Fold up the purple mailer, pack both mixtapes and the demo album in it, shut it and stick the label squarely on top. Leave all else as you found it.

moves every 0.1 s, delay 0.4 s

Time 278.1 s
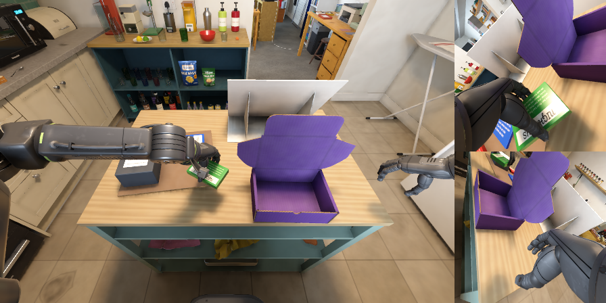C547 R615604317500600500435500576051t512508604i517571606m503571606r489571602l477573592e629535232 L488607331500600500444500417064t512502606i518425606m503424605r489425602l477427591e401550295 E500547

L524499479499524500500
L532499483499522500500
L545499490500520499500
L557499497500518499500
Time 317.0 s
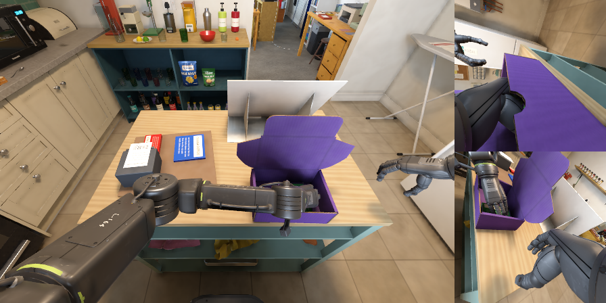C547 R615605318500600500435500576051t512508604i517571606m503571606r489571602l477573592e628535232 L558633321499584554400500497068t513500604i517419605m503421605r490426602l477425592e461592299 E500547

Lr500495500l499494497
Li500501501
Lt500499501
L499495499t500501500i500499500m500499500r500498500l499495498
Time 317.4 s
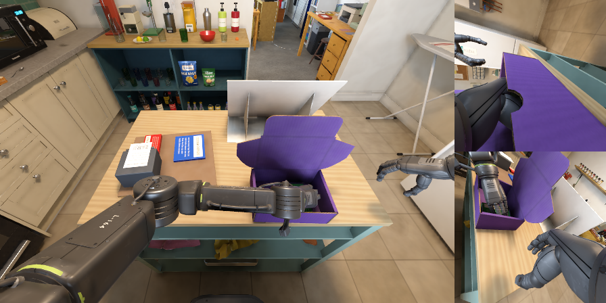C547 R615605317500600500435500576051t512508604i517571606m503571606r489571602l477573592e628535232 L558634322498584554400500497080t512507604i518413605m503415605r490418602l478420590e461593298 E500547

L499489499
L499474499r500499500
L499456499
L496444499e500467518
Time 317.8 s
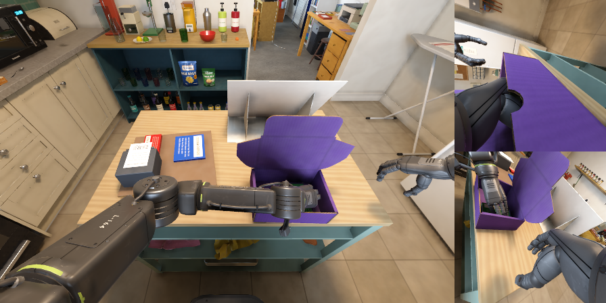C547 R615605317500600500435500576051t512508604i517571606m503571606r489571602l477573592e628535232 L558634322498584554400500497080t512507604i518414605m503414605r490414602l477418589e461593298 E500547

L491440498e495456522
L477450497e482452523
L459467496499500500500e464464517
L442483494498499500500e446479510
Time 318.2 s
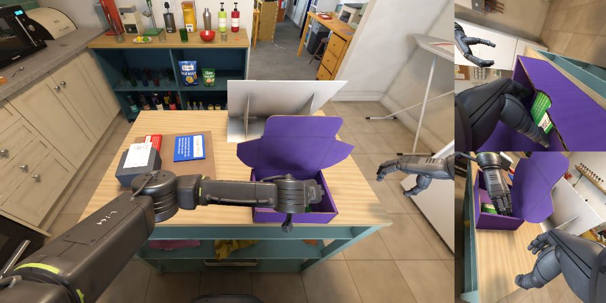C547 R615605317500600500435500576051t512508604i517571606m503571606r489571602l477573592e628535232 L558624321499584554400500497080t512508604i517416606m503413605r489413602l477415587e461590300 E500547

L432493494e437492502
L427497493498499501500
L427498493498499501500
L427499493498499501500
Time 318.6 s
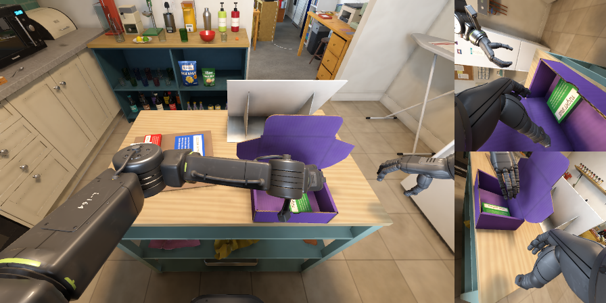C547 R615605317500600500435500576051t512508604i517571606m503571606r489571602l477573592e628535232 L552609321499584555400500497080t512508604i517416606m503413605r489413602l477415587e455576307 E500547

L427499493497499501500
L427499496
L429499500497499500500
L432500511497498500500
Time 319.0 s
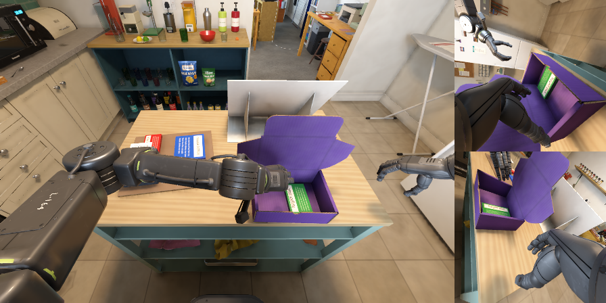C547 R615605317500600500435500576051t512508604i517571606m503571606r489571602l477573592e629535232 L527608318499585553400501496080t512508604i517416606m503413605r489413602l477415587e433574306 E500547

L437500524496498500500
L441500536496498500500
L443500543496498500500
L443499546496497500500
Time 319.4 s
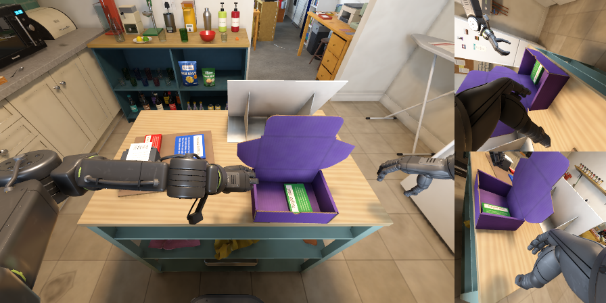C547 R615605317500600500435500576051t512508604i517571606m503571606r489571602l477573592e629535232 L504607318498586551400501496080t512508604i517416606m503413605r489413602l477415587e409572297 E500547

L443499547496497500500
L444498547496497500500
L444499547496498500500
L444499547496498500500
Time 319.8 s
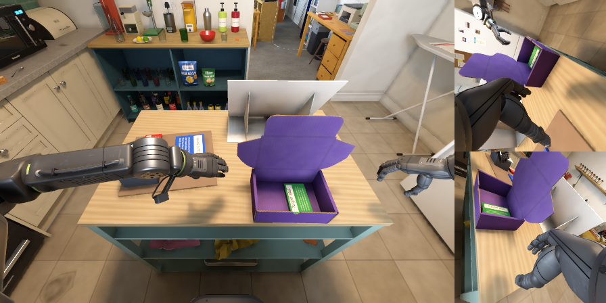C547 R615605318500600500435500576051t512508604i517571606m503571606r489571602l477573592e629535232 L484608329498589546400500494080t512508604i517416606m503413605r489413602l477415587e393566286 E500547

L445499547496498500500
L445499546496498500500
L445499546496498500500
L445499545496498500500
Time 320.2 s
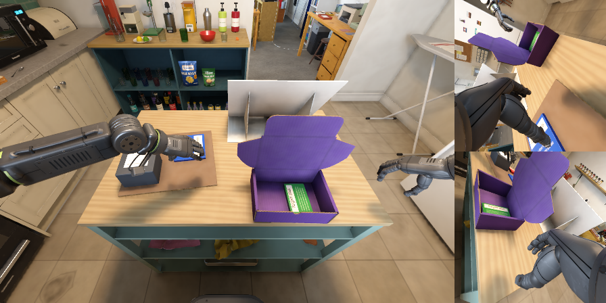C547 R615605318500600500435500576051t512508604i517571606m503571606r489571602l477573592e629535232 L466607345496591542400500491080t512508604i517416606m503413605r489413602l477415587e387562279 E500547

L445499546496498500500
L447505544497498500500
L451514541497498500500
L457526535497498501500
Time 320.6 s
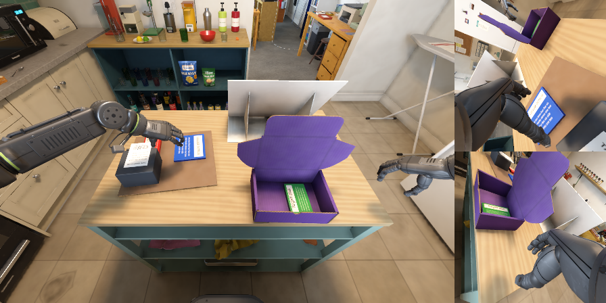C547 R615605317500600500435500576051t512508604i517571606m503571606r489571602l477573592e629535232 L447607360496593537401500489080t512508604i517416606m503413605r489413602l477415587e388562280 E500547

L465536530498498501500
L474536521
L485527512499499501500
L492515505
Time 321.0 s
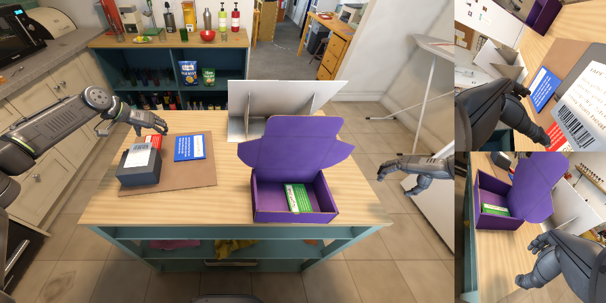C547 R615605317500600500435500576051t512508604i517571606m503571606r489571602l477573592e629535232 L430610375497595532401501487080t512508604i517416606m503413605r489413602l477415587e394564286 E500547

hold
hold
hold
hold
